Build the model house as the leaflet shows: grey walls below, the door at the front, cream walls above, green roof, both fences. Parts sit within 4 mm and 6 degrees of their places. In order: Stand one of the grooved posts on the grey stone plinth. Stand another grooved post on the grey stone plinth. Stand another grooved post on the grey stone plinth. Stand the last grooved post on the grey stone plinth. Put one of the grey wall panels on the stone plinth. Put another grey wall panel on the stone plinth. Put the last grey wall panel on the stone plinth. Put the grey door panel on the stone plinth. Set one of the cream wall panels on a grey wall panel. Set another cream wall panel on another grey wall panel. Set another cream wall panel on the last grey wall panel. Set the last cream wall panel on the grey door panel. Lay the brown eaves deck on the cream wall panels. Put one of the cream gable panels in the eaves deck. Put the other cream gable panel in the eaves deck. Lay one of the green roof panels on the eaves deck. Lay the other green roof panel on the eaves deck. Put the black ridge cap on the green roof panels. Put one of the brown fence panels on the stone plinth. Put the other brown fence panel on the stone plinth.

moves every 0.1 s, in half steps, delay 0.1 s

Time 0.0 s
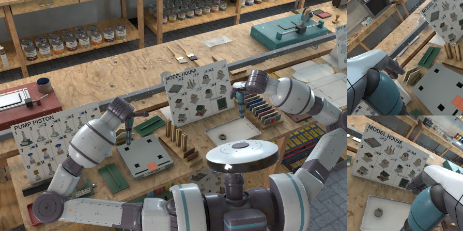C541 R591784597500600501485499599119t521486652i530630654m506630655e700772550 L461788553499600500515500401119t522514652i530370654m506370654e399795455

hold
R500494500
R500484500
R500474500
R500470500
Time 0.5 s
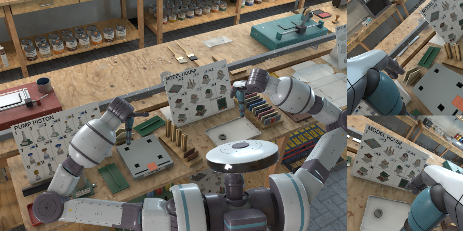C541 R591781597500600501485499599119t521486652i530630654m506630655e699771550 L461788553499600500515500401119t522514652i530370654m506370654e399795455

R500472500
R500480500
R500488500
hold
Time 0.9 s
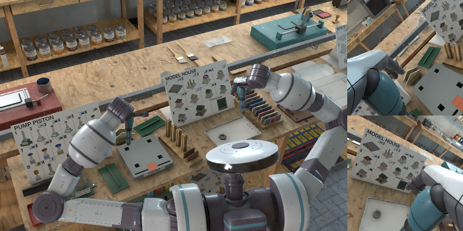C541 R591776597500600501485499599119t521486652i530630654m506630655e698769550 L461788553499600500515500401119t522514652i530370654m506370654e399795455

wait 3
R498502498500500502500
R494504496498500504500
R490506495496498506500e502500498
R485506493495498510500e506496494
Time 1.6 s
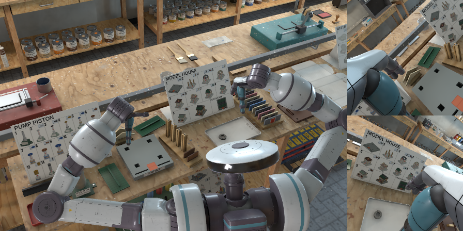C541 R590776597498600500484500599119t521486652i530630654m506630655e698769550 L461788553499600500515500401119t522514652i530370654m506370654e399795455

R483508491493498513500e508500493
R479510487493498517500e510508493
R475512484491498519500e513508491
R473512482488498523500e511510491
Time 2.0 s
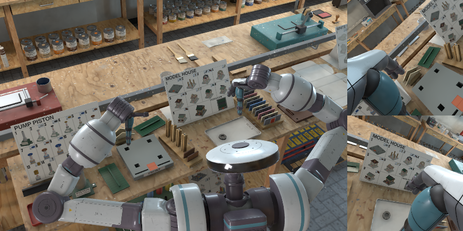C541 R585778594489599495483503598119t521486652i530630654m506630655e700770549 L461788553499600500515500401119t522514652i530370654m506370654e399795455

R468508478486498525500e515508489
R466508474484500527500e517506487
R464506470480500531500e519508485
R462502467478500536500e521516485
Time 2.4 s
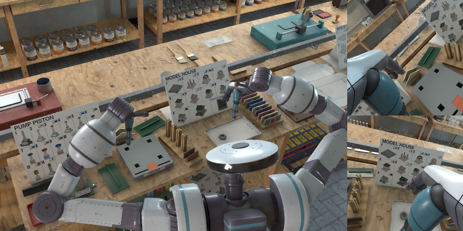C541 R577780589471594485481510598119t521486652i530630654m506630655e703771546 L461788553499600500515500401119t522514652i530370654m506370654e399795455

R461500465477502538500e521514483
R461494463473502540500e523514480
R461486463469504542500e523516480
R463480462465506545500e523514478
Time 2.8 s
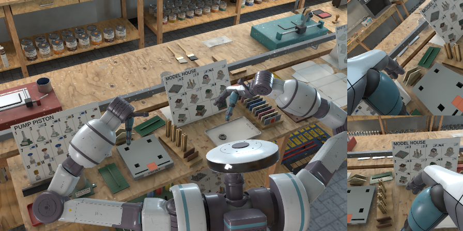C541 R568779581447579469477521595119t521486652i530630654m506630655e707774543 L461788553499600500515500401119t522514652i530370654m506370654e399795455

R463472462461508545500e527516478
R470464466457510547500e524514476
R474456472455512549500e528518474
R481450479451514551500e526516472
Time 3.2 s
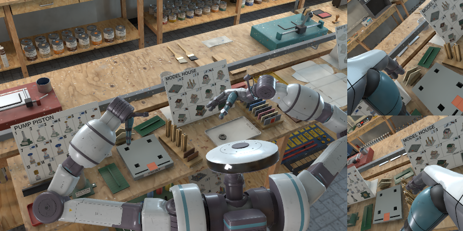C541 R559771573424547456473539588119t521486652i530630654m506630655e712777538 L461788553500600500515500401119t522514652i530370654m506370654e399795455

R487444487447516552500e526516472
R498438496444516554500e528516468
R507436508442518554500e530520468
R517436521440520554500e528522468
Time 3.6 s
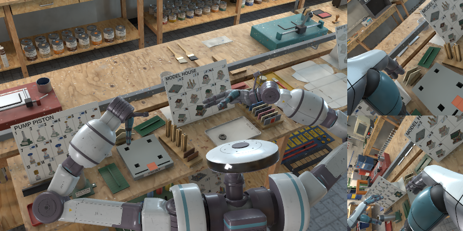C541 R556757570410497457463558573119t521486652i530630654m506630654e717780532 L461788553499600500515500401119t522514652i530370654m506370654e399795455

R528438534438522554500e526520468
R541444547434524557500e526518464
R550452559430524557500e524514466 Le500496498
R557458570424524559500e518512473
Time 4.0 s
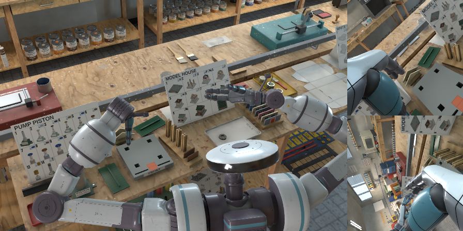C541 R563742579416447484447569550119t521486652i530630654m506630654e723783526 L461788553499600500515500401119t522514652i530370654m506370654e399794455

R554464578414520562500
R535472578404510563500
R515480575400502561500
R499490568402498559500
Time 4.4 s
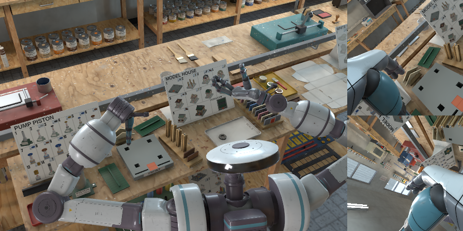C541 R575733600452424543418556508119t521486652i530630654m506630654e722783526 L461788553499600500515500401119t522514652i530370654m506370654e399794455

R488504561402496557500
R482520553402494555500
R479532548403496553500e467482538
R477542540403498553500e466480536
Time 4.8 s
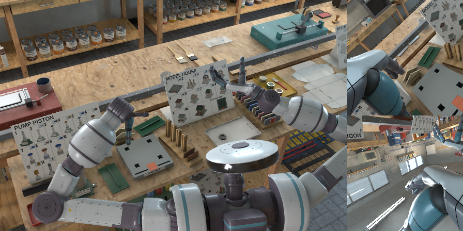C541 R573736612474451583404518480119t521486652i530630654m506630654e716780535 L461788553499600500515500401119t522514652i530370654m506370654e399794455

R472548528405500551500e464480537
R469552518407502549500e466482534
R473546510411506546500e470480530
R474542504417508546500e470482528
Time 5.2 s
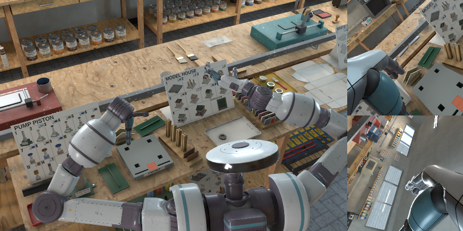C541 R568749619483508598406468486119t521486652i530630654m506630654e709776542 L461788553499600500515500401119t522514652i530370654m506370654e399794455

R476530498423510545500e470482526
R479522491427512543500e472486524 Le500504502
R481522487429516541500e475486522
R487520487430520537500
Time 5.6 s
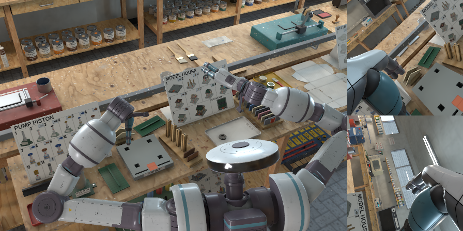C541 R563758617479554582423440520119t521486652i530630654m506630654e703773547 L461788553499600500515500401119t522514652i530370654m506370654e399795455

R499520488432526533500
R515526487438530524500
R531526490449532514500e487498511
R541524489458530503500e490496507
